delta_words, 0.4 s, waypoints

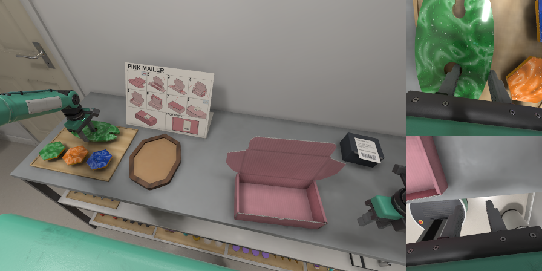R 473 573 172, 0 100 1, 99 0 -13, 40. L -527 679 591, -1 100 0, -21 0 -98, 48. Base. Head 12 49. Camera 1523, 0 76 65, 100 0 0

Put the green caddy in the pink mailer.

R right 0 L right 3 up 26 near 2 tipaway 0 close 10 B500500500 E501500
